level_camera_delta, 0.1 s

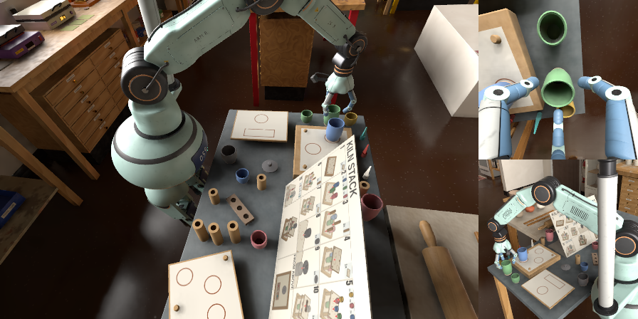R 314 625 768, 0 100 -1, 78 0 63, 70, tips 0 -43 147, 37 22 146, -37 22 147. Base. Camera 705, -7 76 65, 100 9 0

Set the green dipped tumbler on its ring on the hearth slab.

R499510499500500500491t500505500i497498500m503497500 B500500500
